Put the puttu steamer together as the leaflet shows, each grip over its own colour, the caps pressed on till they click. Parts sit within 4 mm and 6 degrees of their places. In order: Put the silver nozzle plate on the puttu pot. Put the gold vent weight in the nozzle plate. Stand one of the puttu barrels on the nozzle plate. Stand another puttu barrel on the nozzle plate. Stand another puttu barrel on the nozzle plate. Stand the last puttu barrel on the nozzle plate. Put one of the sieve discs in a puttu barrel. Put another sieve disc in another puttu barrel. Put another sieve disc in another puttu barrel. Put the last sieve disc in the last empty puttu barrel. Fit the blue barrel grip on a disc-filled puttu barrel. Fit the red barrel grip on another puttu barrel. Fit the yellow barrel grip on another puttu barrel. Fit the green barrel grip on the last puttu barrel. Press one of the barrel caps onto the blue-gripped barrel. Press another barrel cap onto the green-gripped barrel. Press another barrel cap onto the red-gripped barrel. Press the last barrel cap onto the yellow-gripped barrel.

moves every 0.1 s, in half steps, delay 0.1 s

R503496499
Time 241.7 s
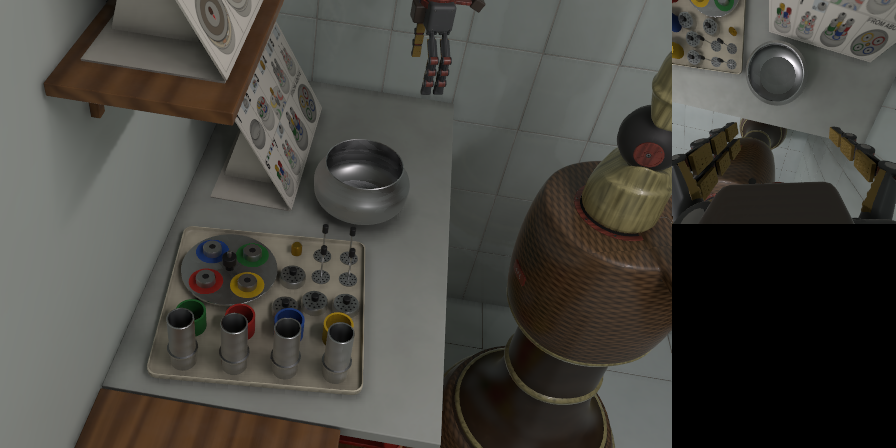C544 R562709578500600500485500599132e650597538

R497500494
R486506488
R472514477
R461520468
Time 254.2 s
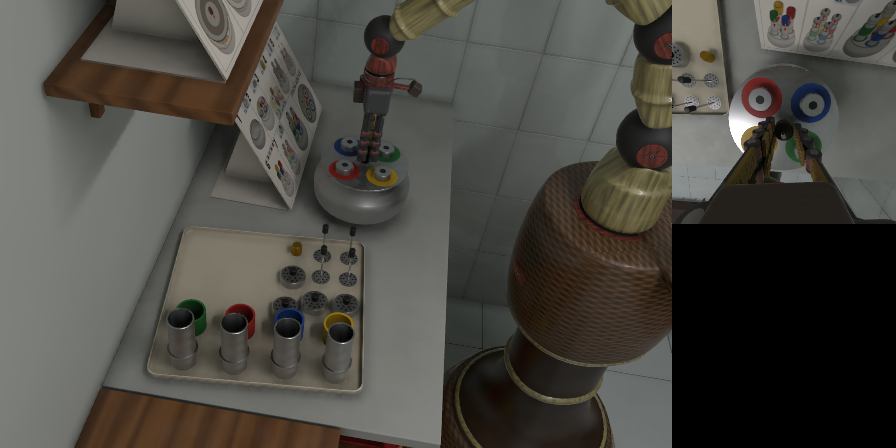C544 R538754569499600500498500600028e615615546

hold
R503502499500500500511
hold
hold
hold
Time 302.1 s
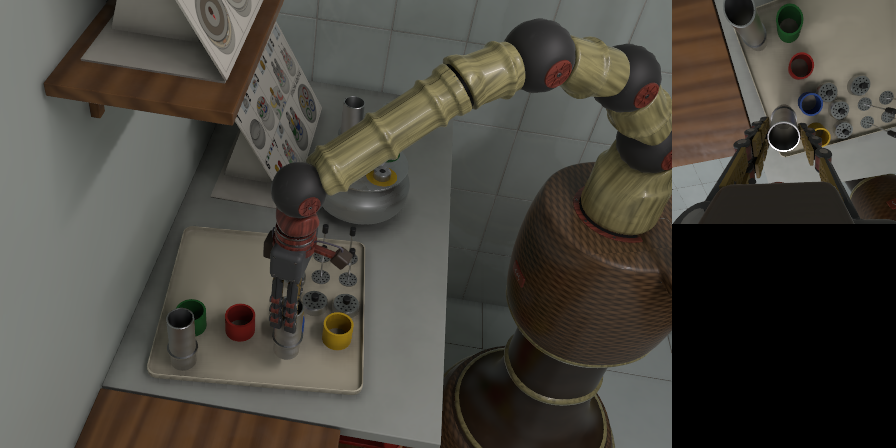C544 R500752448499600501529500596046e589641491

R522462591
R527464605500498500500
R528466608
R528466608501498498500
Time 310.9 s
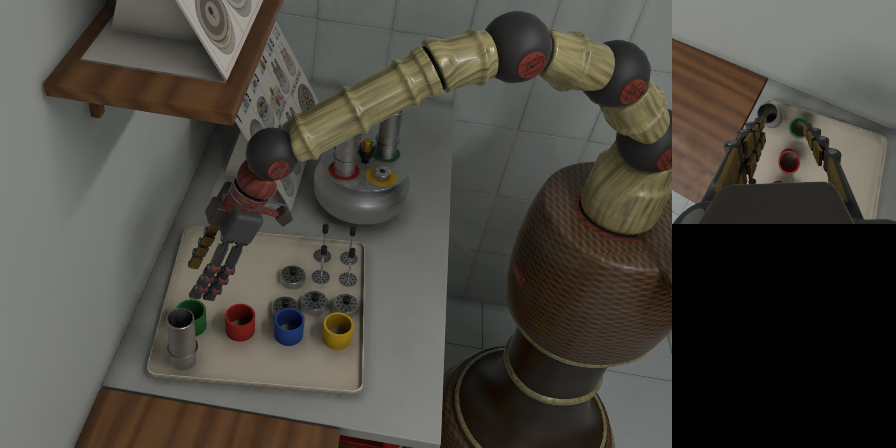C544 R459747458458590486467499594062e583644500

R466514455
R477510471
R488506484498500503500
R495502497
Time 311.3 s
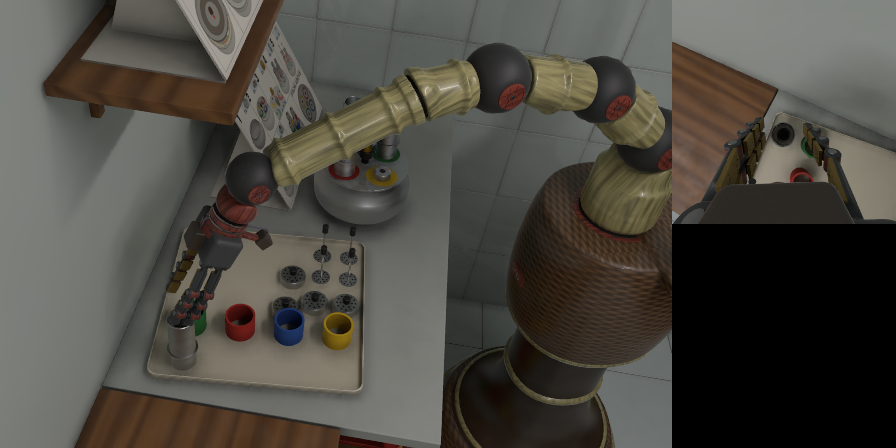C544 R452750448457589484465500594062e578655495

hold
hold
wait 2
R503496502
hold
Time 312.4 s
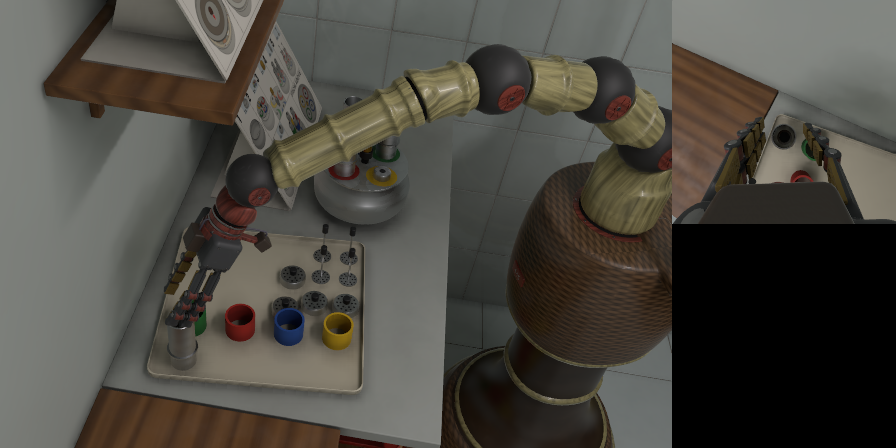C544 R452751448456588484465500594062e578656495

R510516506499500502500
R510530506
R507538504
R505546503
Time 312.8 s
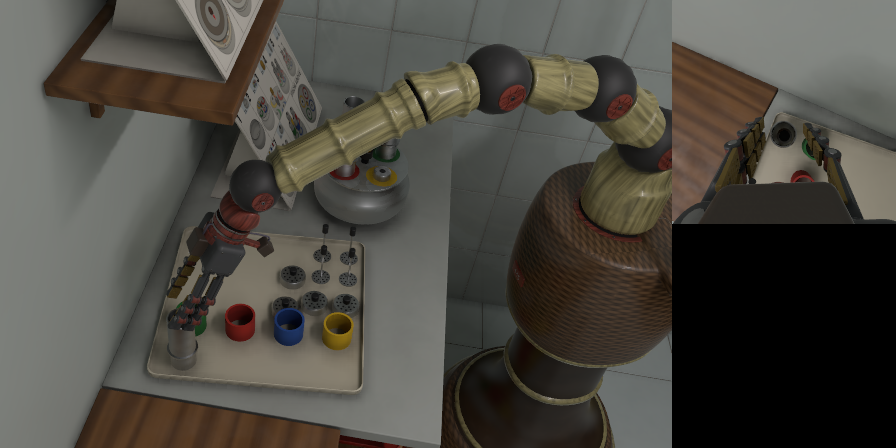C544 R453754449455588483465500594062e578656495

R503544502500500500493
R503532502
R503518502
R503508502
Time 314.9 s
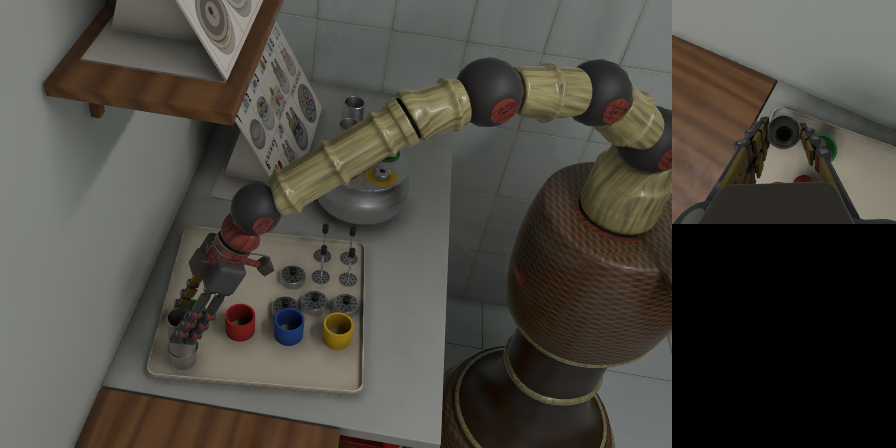C544 R453766449455588484465500594046e576661494

R521454512
R537452524
R553442532
R565436539500500500500
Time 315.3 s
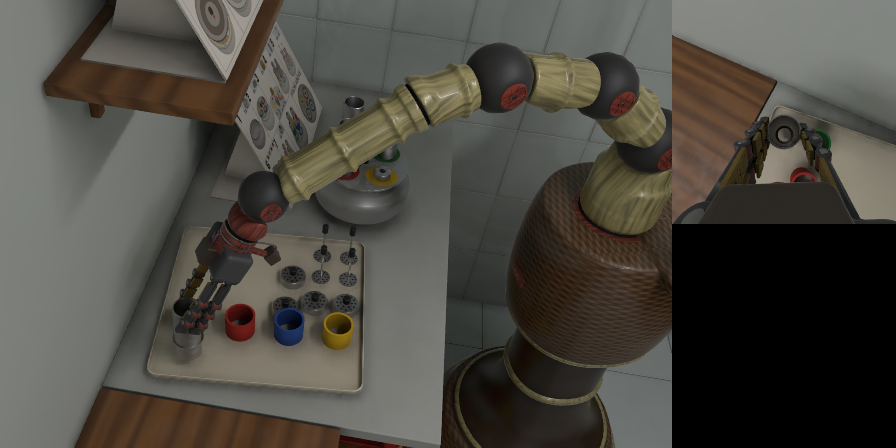C544 R457759451455588483465500594046e580653496

R575432545
R579434552
R579438559
R578446565
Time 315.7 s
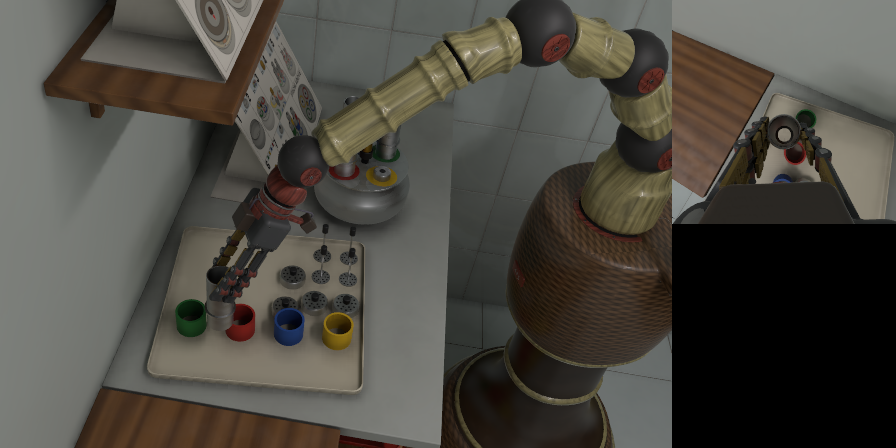C544 R472745460454587483465499594046e593634502

R576454573501498498500
R574462579
R574468584
R573472586
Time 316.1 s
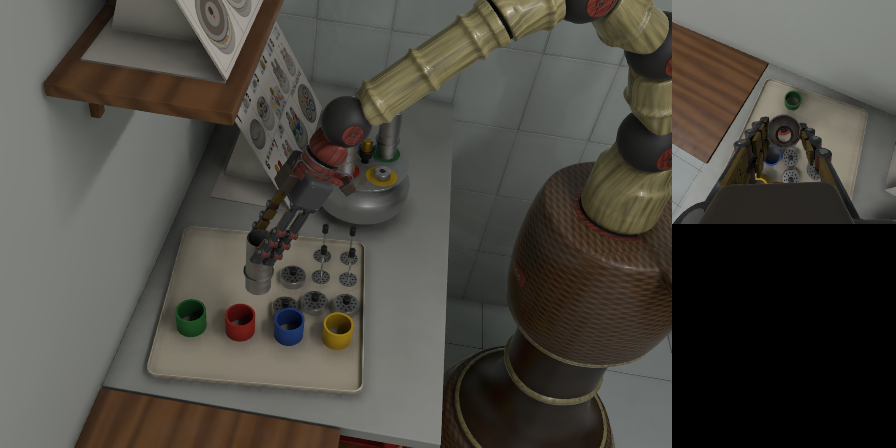C544 R486737472454587483464499593046e607620511

R571476589
R569480590e547466538
R567484593e545470537
R566486595501498498500e545476537
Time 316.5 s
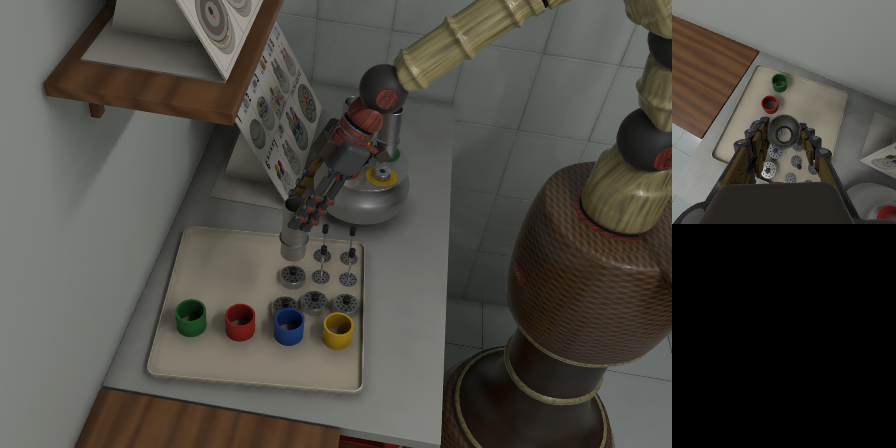C544 R503731493454587483464499593046e621611520

R567490596e548484537
R566488595e548484532
R567488593
R564486594
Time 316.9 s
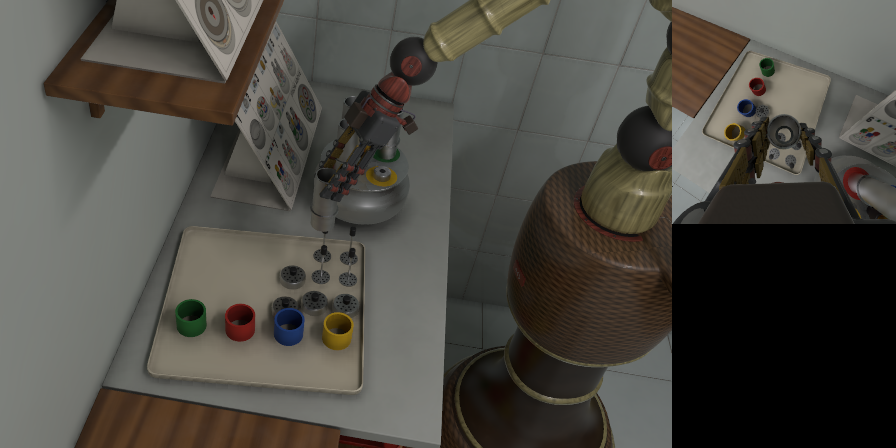C544 R516729512454587483463499593046e633606528

R566488595
R566490595
R566490595500498500500
R564492594
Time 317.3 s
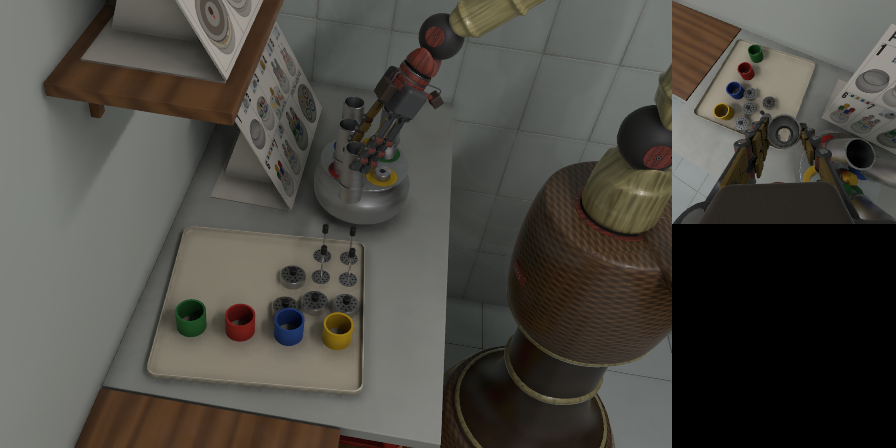C544 R530727532454587483463499593046e646604533

R561494588
R554496579
R544502564
R532506548
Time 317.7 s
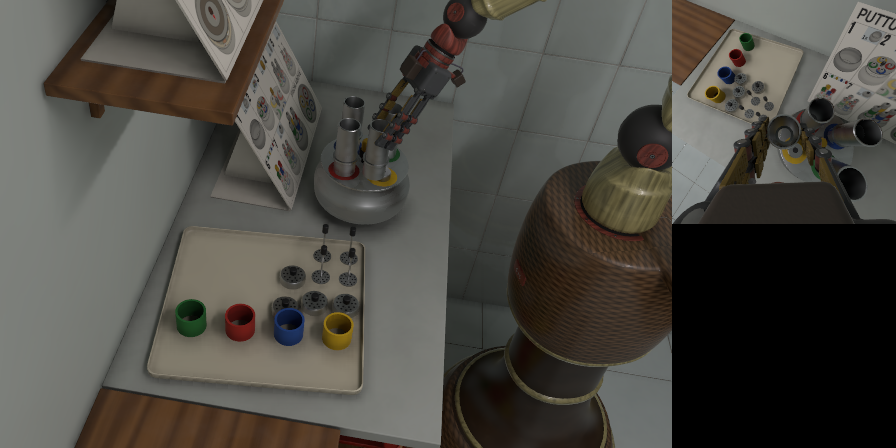C544 R541726548454587482462500593046e654603535

R518512529
R509514512
R505510503
hold
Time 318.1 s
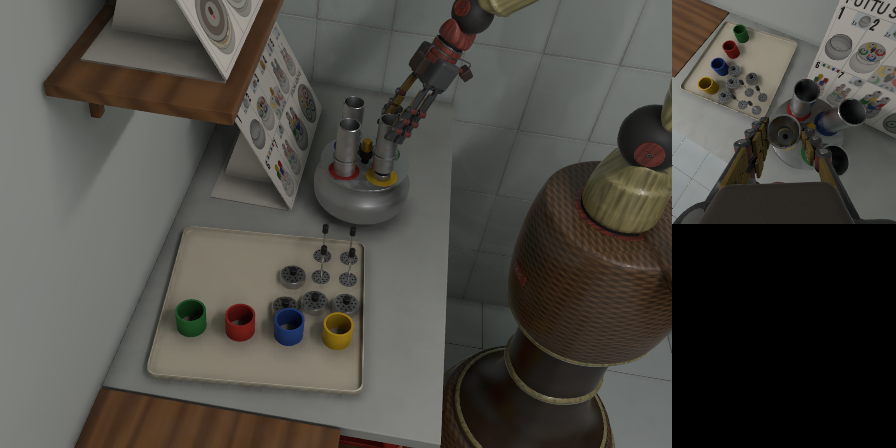C544 R547729557455587482463499593046e655604536

R503496499
hold
hold
hold
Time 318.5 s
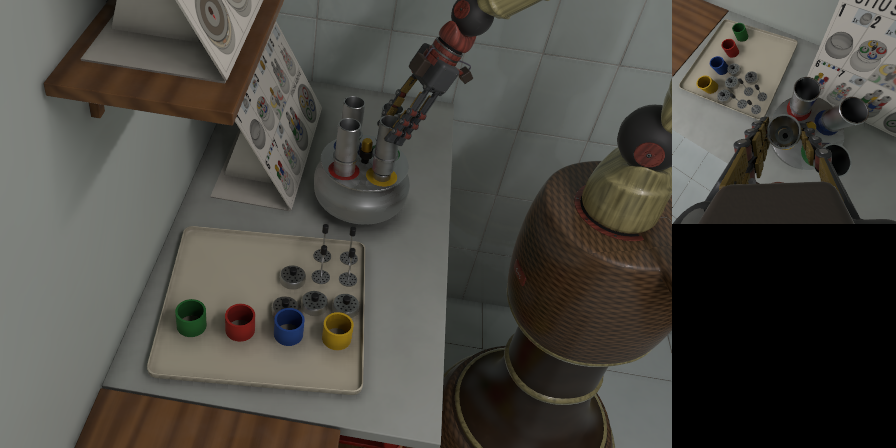C544 R547729557455588483463499593046e655604536

hold
R501498498
hold
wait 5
R503500502
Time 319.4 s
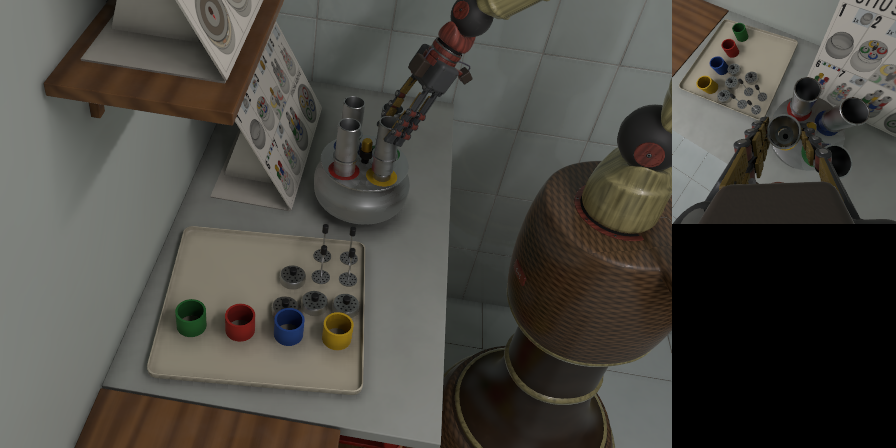C544 R547730557455588483463499593046e654604536

R505504503503500499500
R503508502
R502510501
R502514501
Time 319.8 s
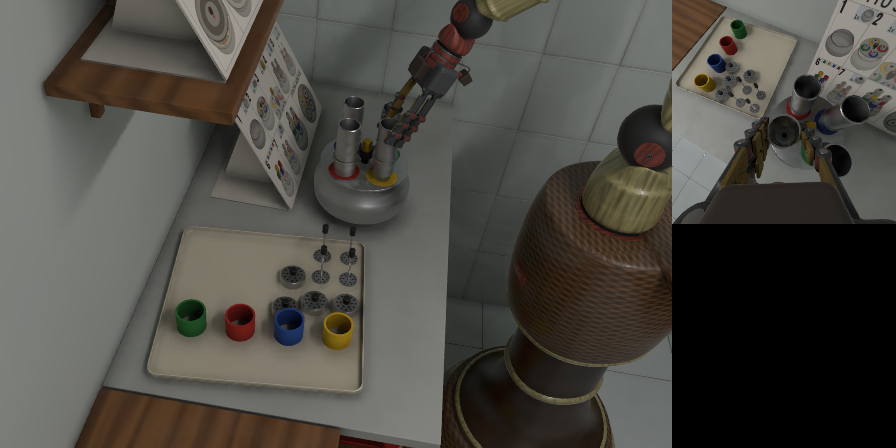C544 R547731557455588484463498593046e654605536

R503514502
R504512500
R503508499
R503504499
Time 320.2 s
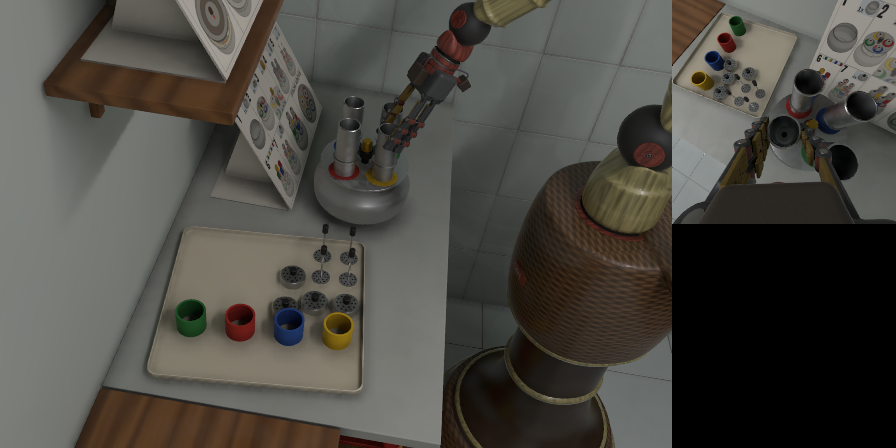C544 R547735558455588483463498593046e652606537

hold
hold
R502496501500500500511
hold
hold
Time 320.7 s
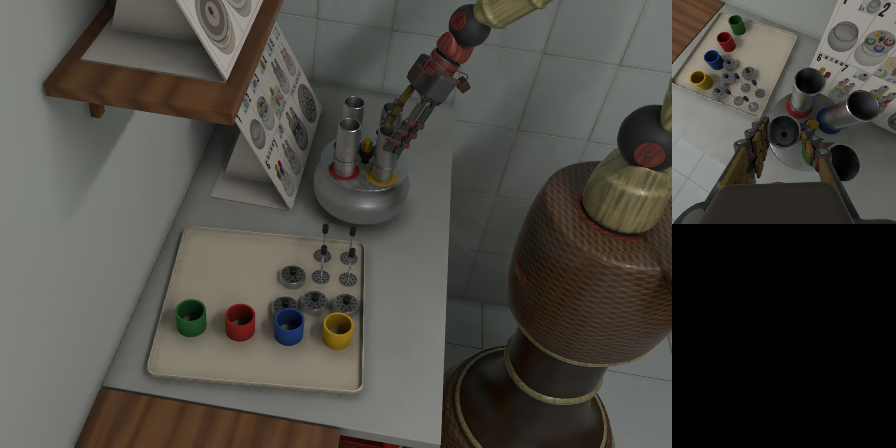C544 R547736558455588484463498593046e652606537

hold
R503498499
hold
hold
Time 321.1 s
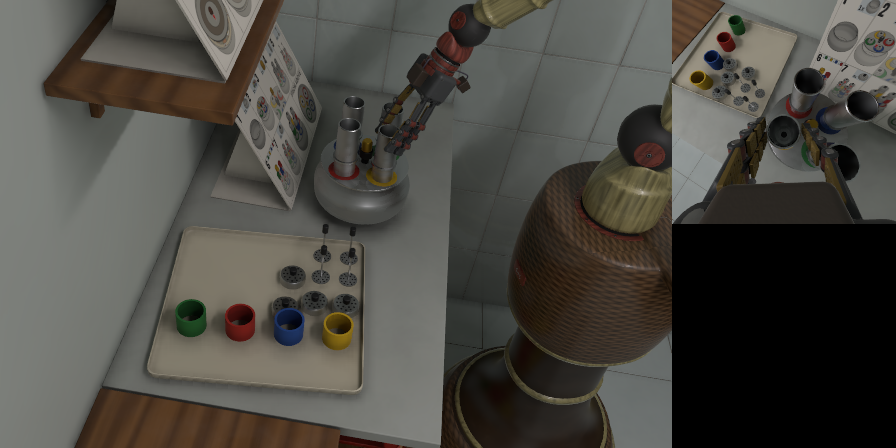C544 R547736558455588484463498593057e651606537

hold
R503482499498500499500
R503466499497500498500
R501446498
R499438497
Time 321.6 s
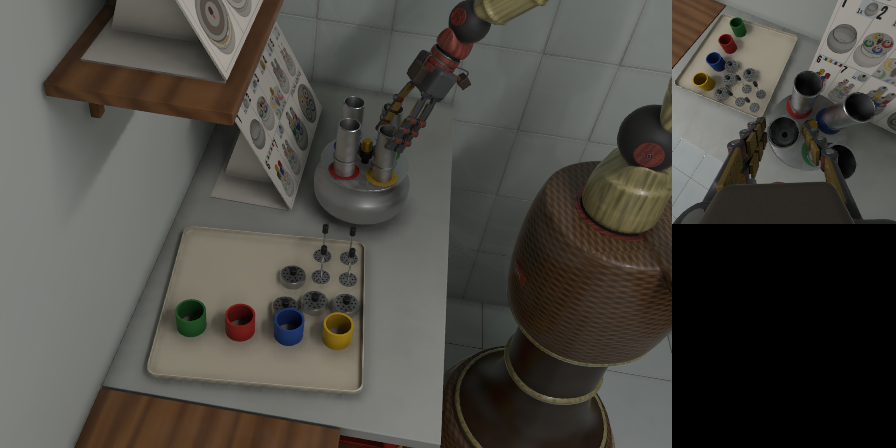C544 R547734558456588483463499593057e653605537

R491438488
R482450478501502498500
R469472469502506492500
R459492458505508487474
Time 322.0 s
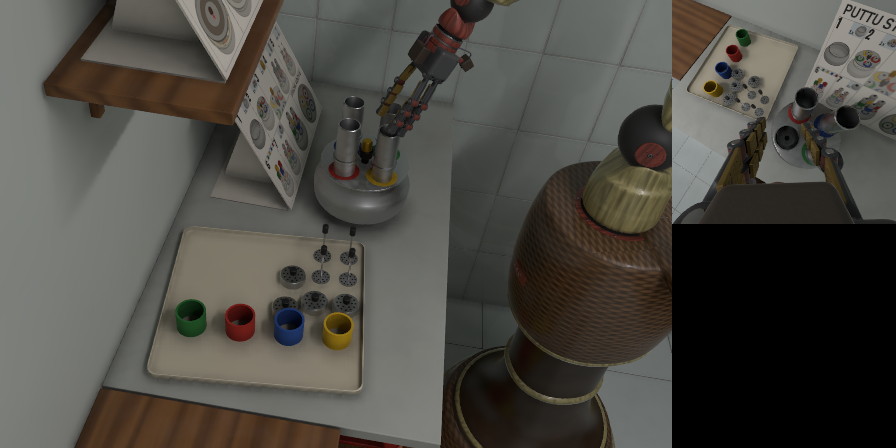C544 R545721555456588483463500593057e657602535

R458518448506512481500
R463538440507516479500
R472558436508518474500
R481570432507518472500
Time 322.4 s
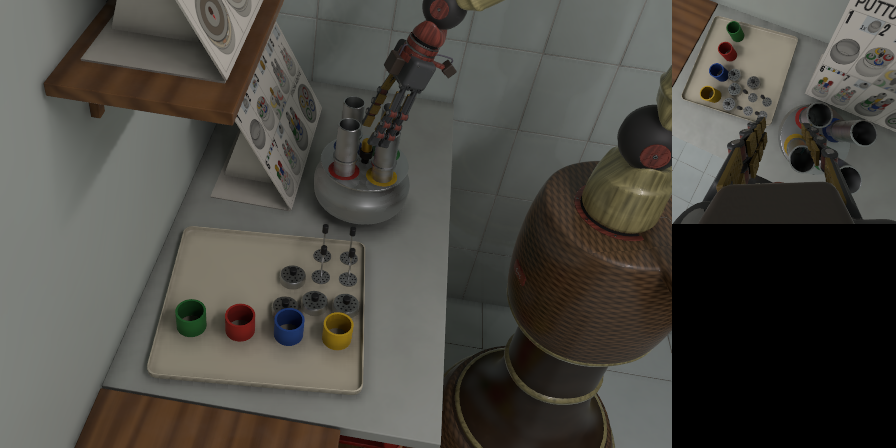C544 R536724545467594490471500596057e646602534

R488580433505520471500
R493582436504520472500
R494582441503518474500
R496578447502516476500
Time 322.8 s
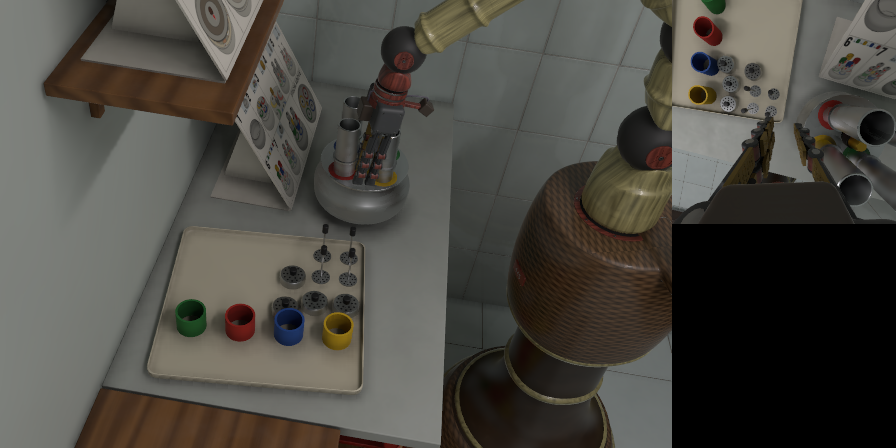C544 R533739532485599498483500599032e625609530

R496570459500512484500
R498556471
R501538487498502499500
R503524495
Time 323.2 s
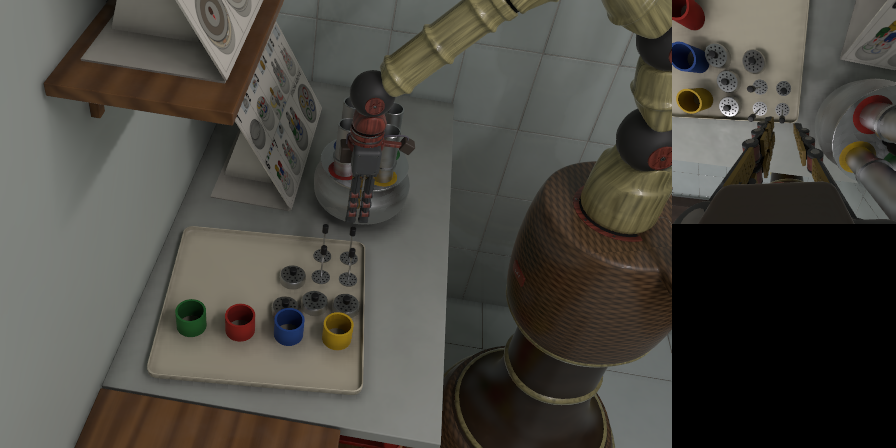C544 R531756521500600501493499600031e610617526

R500510500499500502500
R499502502
hold
R503498502
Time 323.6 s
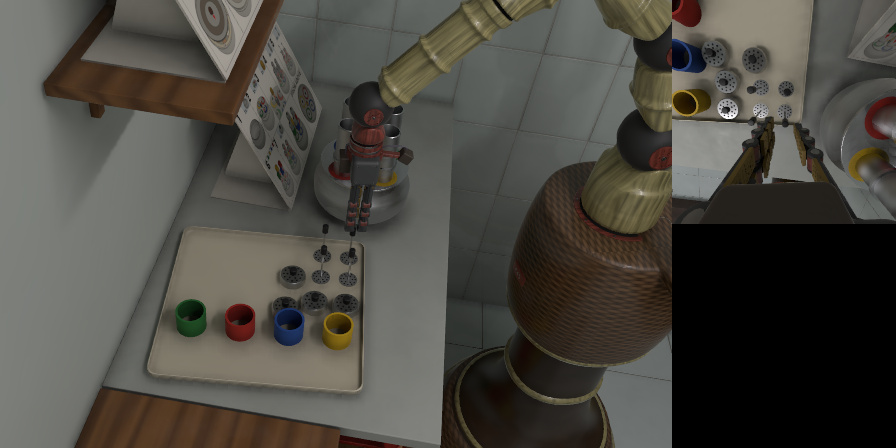C544 R531761520500600500494500600031e608619525

hold
hold
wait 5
R502502504500500500492
R501510505
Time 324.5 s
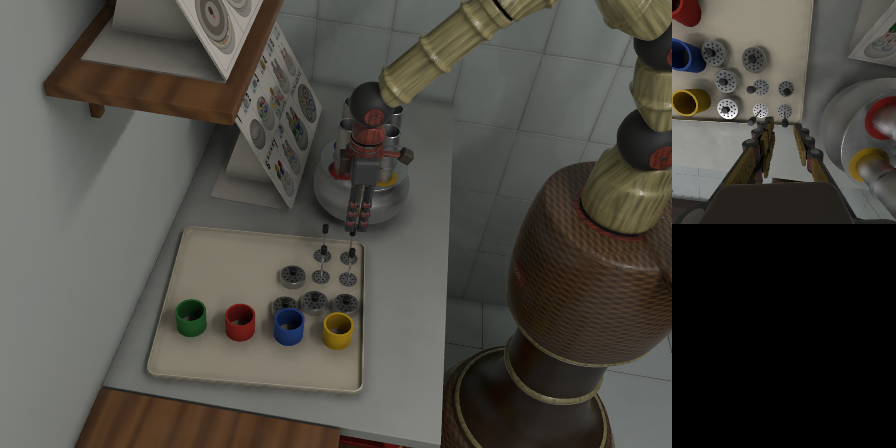C544 R531761520500600500494500600031e608619525

R501520505499500502500
R500522504
R501520503
R502512501
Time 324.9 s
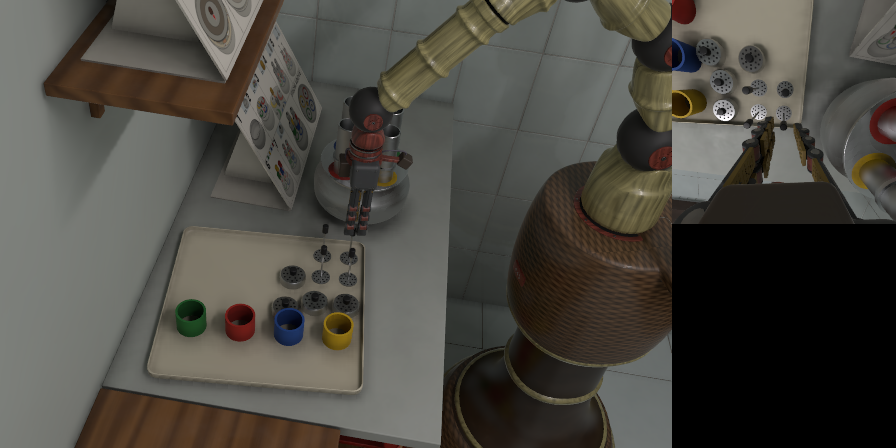C544 R531764520500600500494500600031e606621525

R502504501500500500492
R502498501
hold
R502496501500500500483
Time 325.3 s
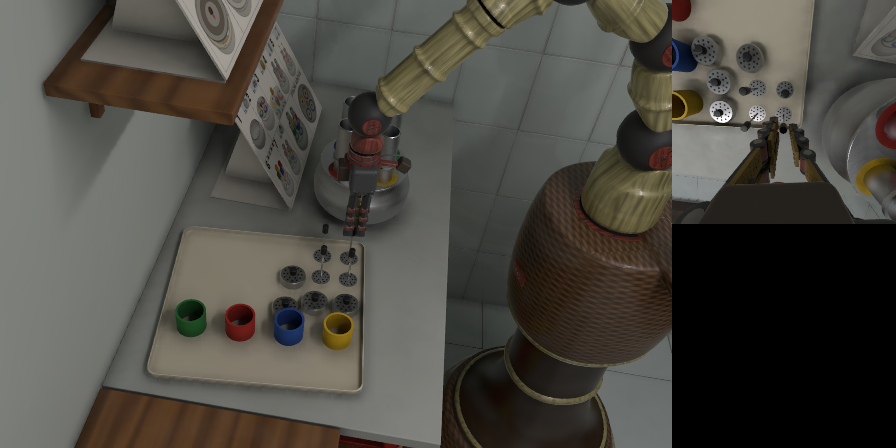C544 R531767521500600500494500600017e605622525

hold
hold
R502498501
hold
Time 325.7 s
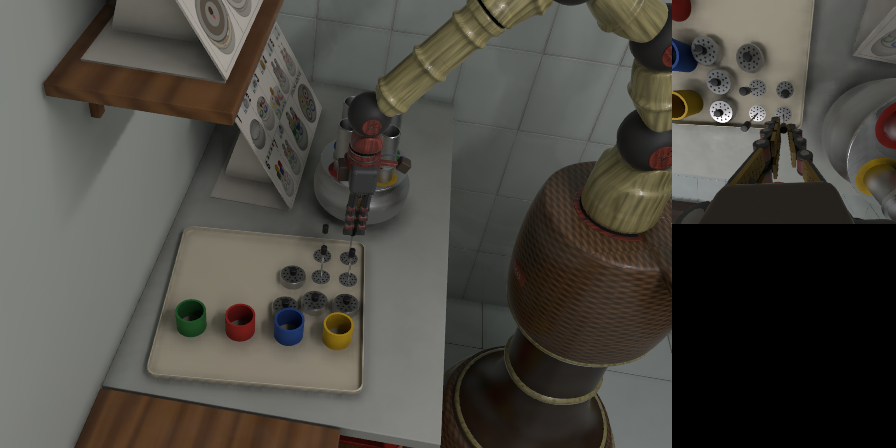C544 R531767521500600500494500600011e605622525

hold
hold
hold
R502482501
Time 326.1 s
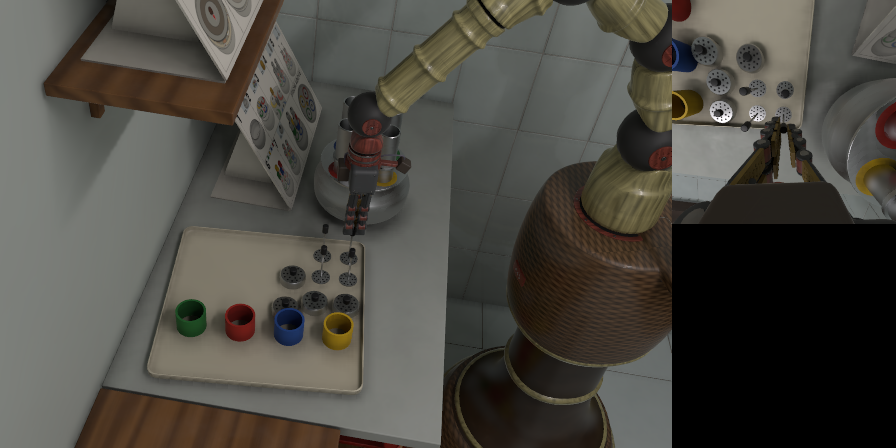C544 R531767520500600500494500600010e605622525

R502466501502500501500
R501444503
R504430505
R503412506
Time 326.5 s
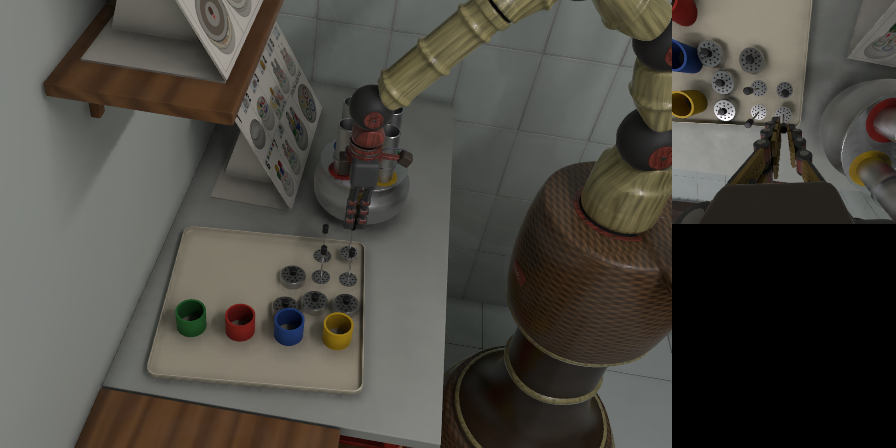C544 R531761520499600501494499600010e609619525

R502398508
R499390513
R501388519499502497500
R503390527499504497500
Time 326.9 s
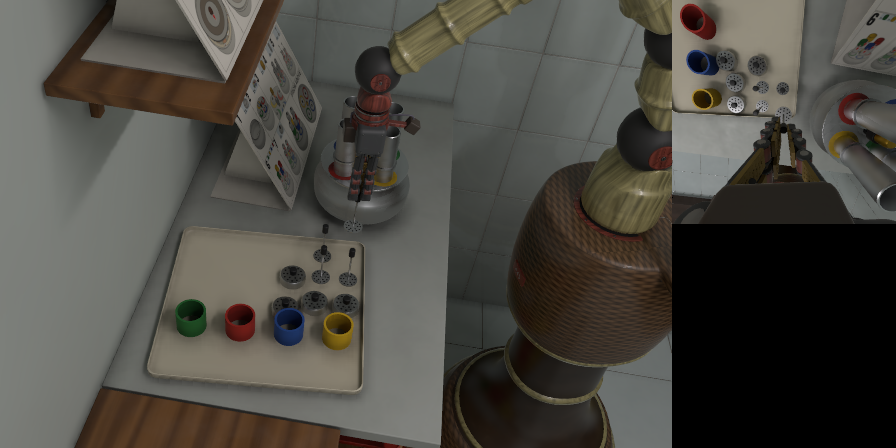C544 R531744522499600501494499600010e619611527

R500392537500504500500
R502398549500504500500
R500404560500506500500
R502416573501506498500
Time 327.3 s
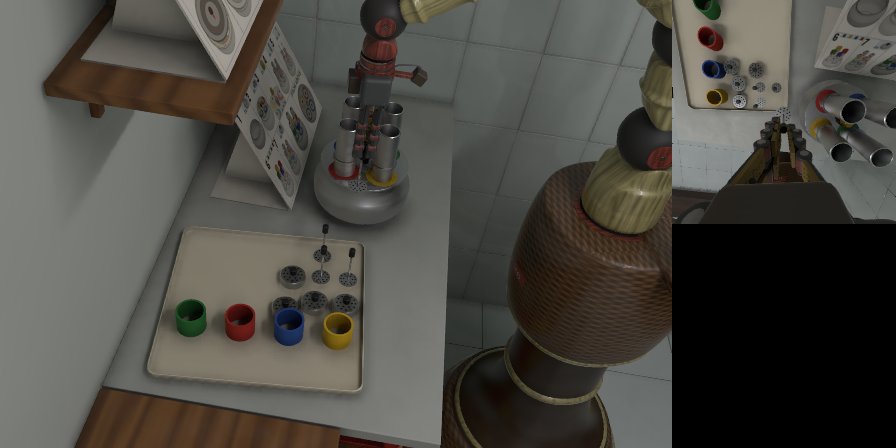C544 R531718529499600500496500600010e628605529

R501426583501506498500
R501438591
R498448596500504500500
R498468600502506501500
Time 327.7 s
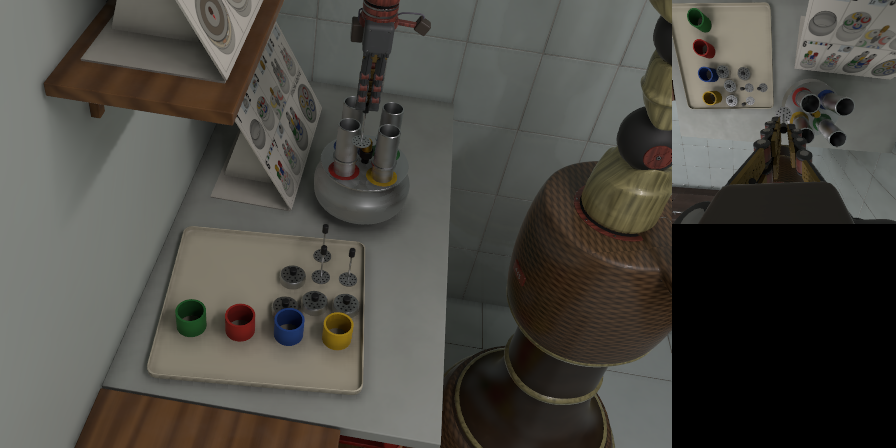C544 R531703546500600500500500600010e631602534

R496484604502506501500
R495498601503504499500
R495506594503504499500
R496512576
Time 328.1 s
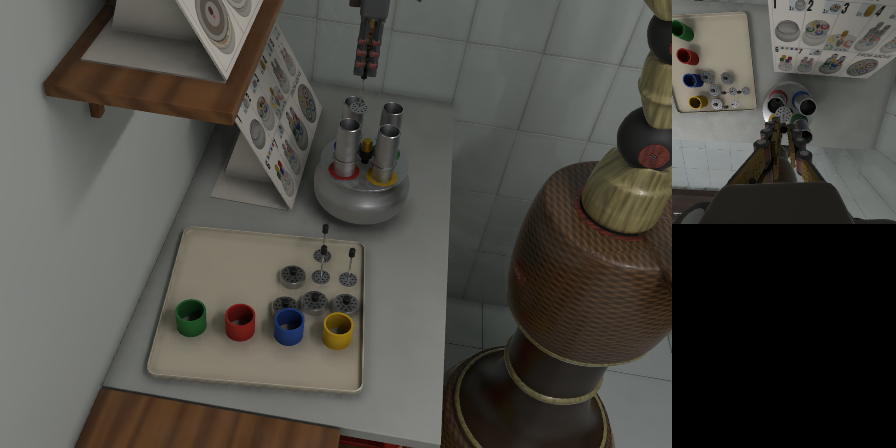C544 R530698565499600500504500600010e629604541

R498512556
R500512532
R501514514
R503508502
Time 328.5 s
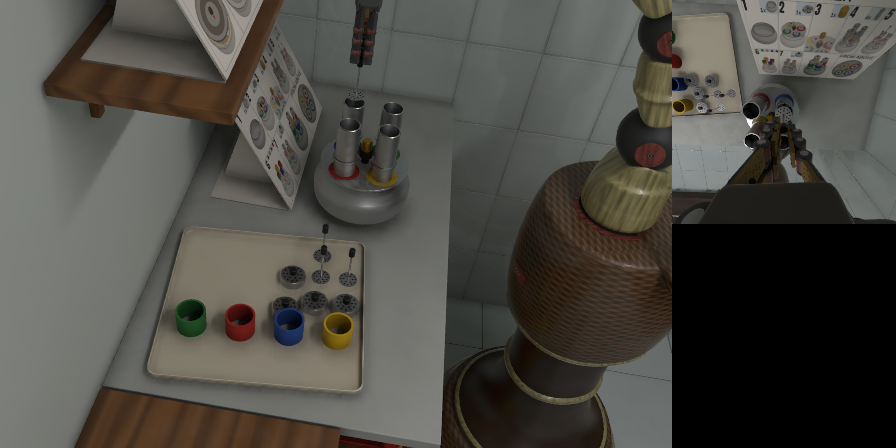C544 R528702581500600500505500600010e625606546

R503502499
hold
hold
hold
hold
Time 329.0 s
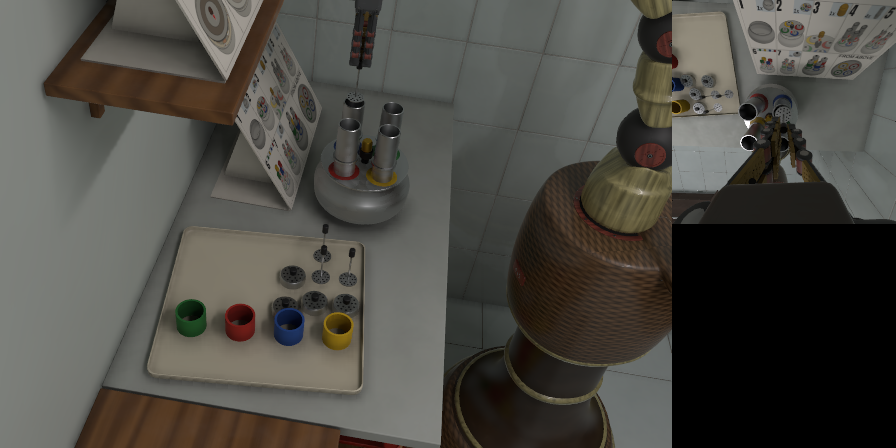C544 R528703582500600501505499600010e624606546

hold
R503496495
R504496493
hold
hold
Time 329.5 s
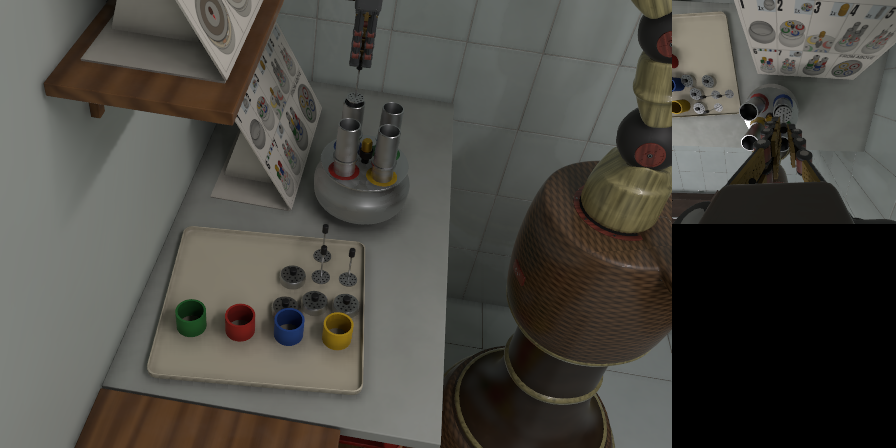C544 R528703581500600501505499600010e625606546

hold
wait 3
R502502497
R503506495
R502510497
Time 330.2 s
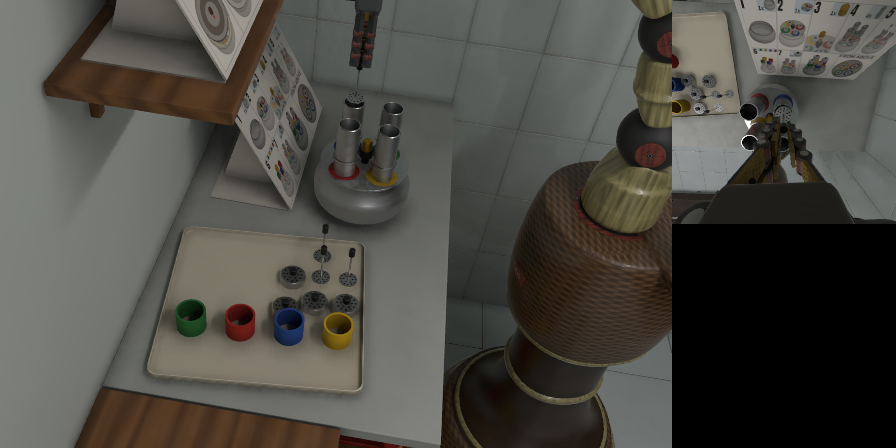C544 R528703581500600501505499600010e625606546

R502510497
R504518498
R504524498
R503534499
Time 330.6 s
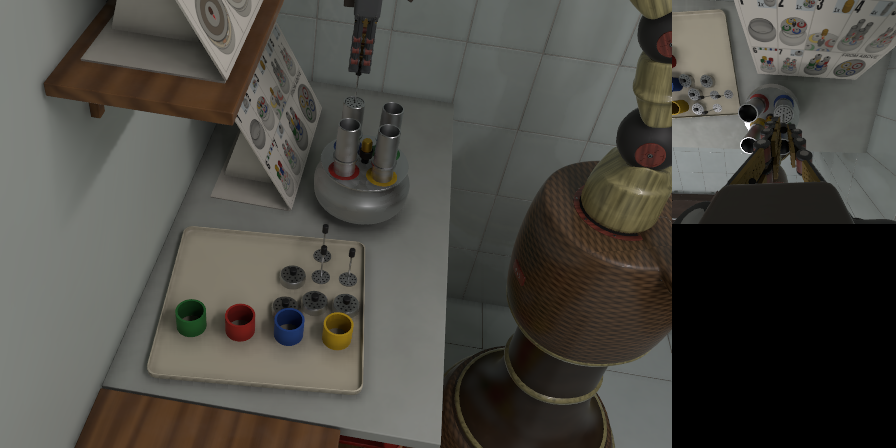C544 R528707581500600501505499600010e624607546

R503542499
R504552498
R502552497500500500500
R502544497
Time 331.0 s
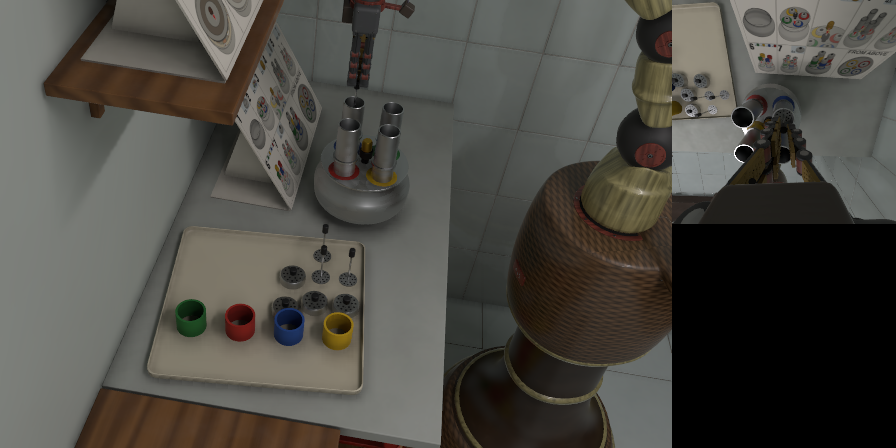C544 R528717581500600501505499600010e621609547

R503536499
R503524499
R504514498
R504504498
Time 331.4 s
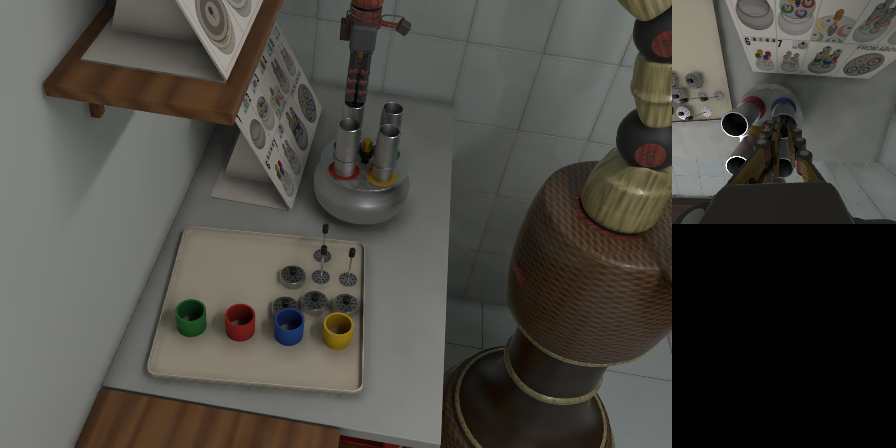C544 R528726581500600501505499600010e618611548

hold
hold
R503496499500500500511
hold
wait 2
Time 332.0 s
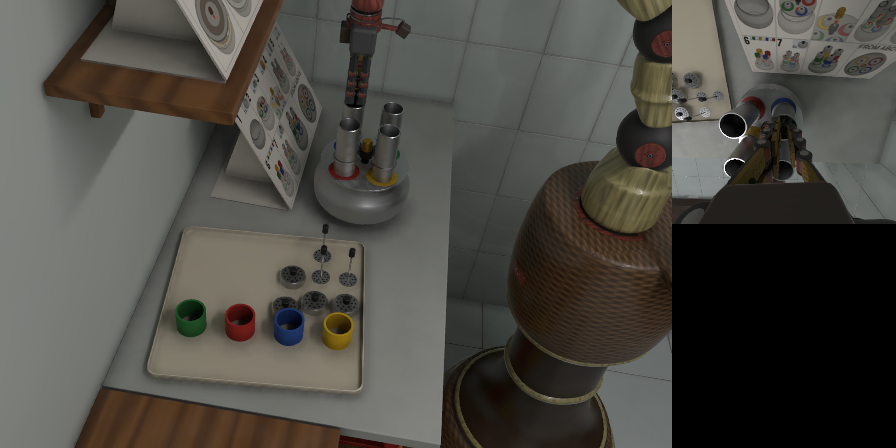C544 R528727581500600501505499600010e618612548

hold
hold
hold
hold
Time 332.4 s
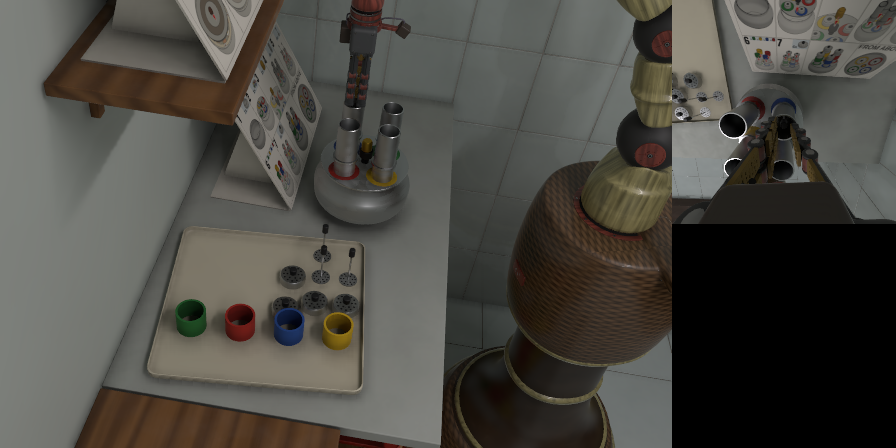C544 R528727581500600501505499600021e618612548

R501488489
R500478479497500501500
R498474462
R497478445
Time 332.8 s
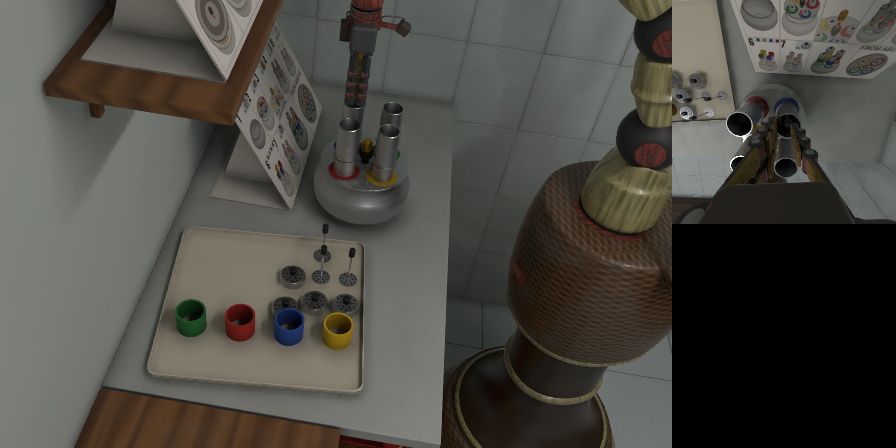C544 R528725579500600500505500600021e619611547

R493480423500502500500
R491478407500502500510
R488488396500502500500
R486502395499502502500
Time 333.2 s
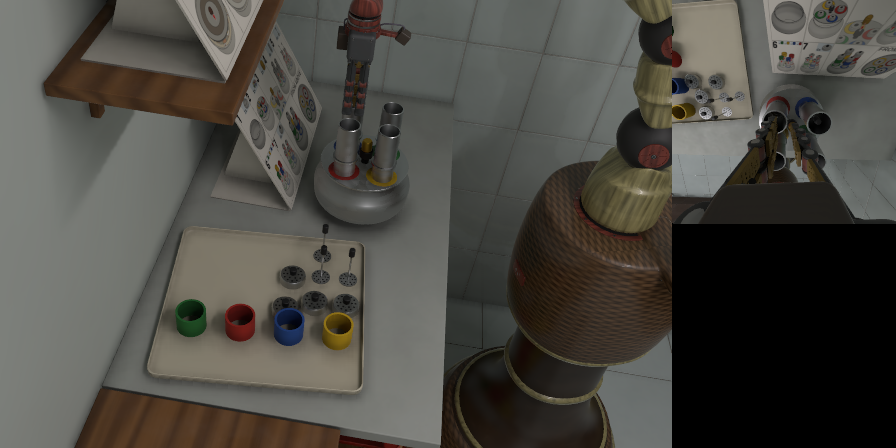C544 R526721561500600500506500600021e620609541

R483520396499502502500
R481532400499504502500
R480548406
R480558415
